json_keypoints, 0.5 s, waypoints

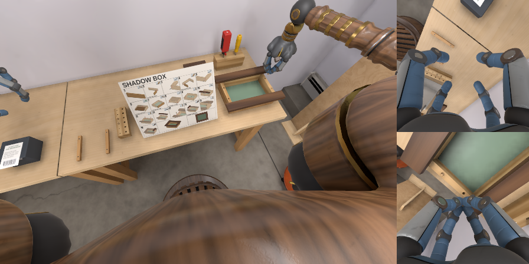R 632 -577 134, 0 0 -100, 100 2 0, 2, tips 0 -11 179, 11 0 179, 0 11 179, -11 0 179. L 596 559 304, 0 0 -100, 16 99 0, 85, tips 0 53 179, 53 0 179, 1 -52 178, -52 0 178. Base. Camera 94 -16 743, 41 -11 -91, -26 -97 0
{"right": {"points": [631.7, -576.5, 254.4, 620.5, -577.1, 134.4, 642.9, -576.7, 134.4], "thumb": [0.0, -10.5, 178.8], "index": [10.5, 0.1, 178.8], "middle": [-0.1, 11.4, 178.9], "ring": [-11.4, 0.1, 179.0]}, "left": {"points": [595.9, 559.6, 424.2, 604.1, 611.4, 304.1, 587.2, 507.5, 304.2], "thumb": [0.0, 52.6, 178.5], "index": [52.7, 0.0, 178.6], "middle": [0.6, -52.2, 178.3], "ring": [-52.4, 0.1, 178.1]}, "base": [0.0, 0.0, 0.000]}

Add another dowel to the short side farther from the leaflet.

{"right": {"points": [633.7, -575.9, 232.3, 623.7, -576.5, 112.3, 643.7, -576.1, 112.3], "thumb": [0.0, -2.9, 173.9], "index": [-2.2, 0.0, 171.0], "middle": [-0.2, 0.5, 173.0], "ring": [2.4, 0.1, 171.1]}, "left": {"points": [596.1, 560.4, 423.6, 604.4, 612.8, 303.6, 587.4, 507.9, 303.7], "thumb": [0.0, 52.7, 178.5], "index": [53.1, -0.4, 178.6], "middle": [1.2, -52.3, 178.2], "ring": [-52.2, 0.0, 178.1]}, "base": [0.1, 0.1, 0.000]}
